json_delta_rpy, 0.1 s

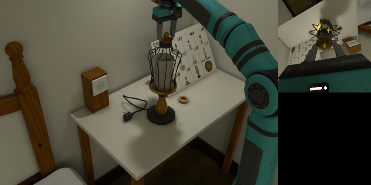R 617 -141 424, 0 0 -100, 18 98 0, 52. Camera -117 668 938, 60 -54 -59, -67 -74 1

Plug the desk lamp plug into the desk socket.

{"arm": {"position": {"x": -0.4, "y": 0.0, "z": 0.2}, "grip": 0.52}}
